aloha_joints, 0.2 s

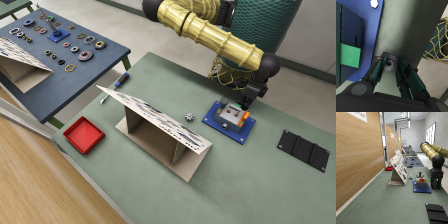R joints 118 23 74 114 -68 -76 6, 589 76 23, 0 0 -100, -98 20 0, 32. Torso joints 409. Base. Camera 1113 -21 674, -44 -29 -85, -43 90 -8
[2.053, 0.393, 1.291, 1.982, -1.186, -1.330, 0.112, 0.29, 0.409, 0.000, 0.000, 0.000]

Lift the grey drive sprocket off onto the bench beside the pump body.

[2.075, 0.397, 1.307, 1.971, -1.157, -1.352, 0.108, 0.29, 0.408, 0.000, 0.000, 0.000]
